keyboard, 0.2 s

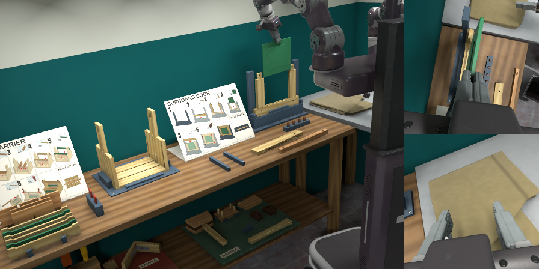R 759 683 2140, -25 54 80, 95 0 30, 62. L 355 372 2096, 36 90 25, 55 1 -83, 5. Base. Camera 832, -4 38 92, 100 9 0

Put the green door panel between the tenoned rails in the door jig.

L> a1 r1 w6 k1 x5
